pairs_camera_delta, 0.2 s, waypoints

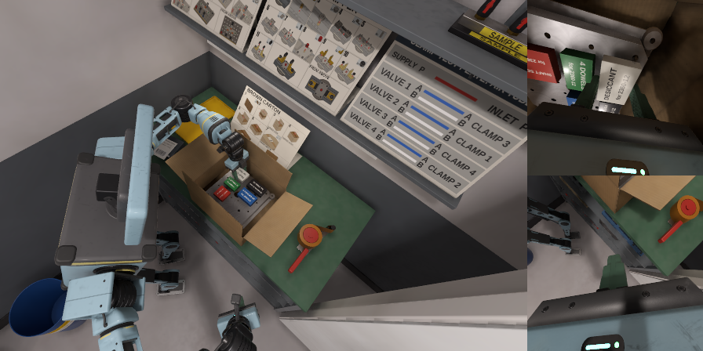R -76 404 804, -6 -7 100, 95 -30 4, 0. L -114 -11 1221, 7 62 78, 64 -63 44, 51. Base. Camera 2038, 11 -49 -87

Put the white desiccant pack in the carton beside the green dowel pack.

R: position x=+0 y=+0 z=+0 | L: position x=+2 y=+12 z=+13 rotation rx=-0.1 ry=+0.1 rz=-0.1 grip=-11 | base forward=+0 left=+0 turn_left=+0.0
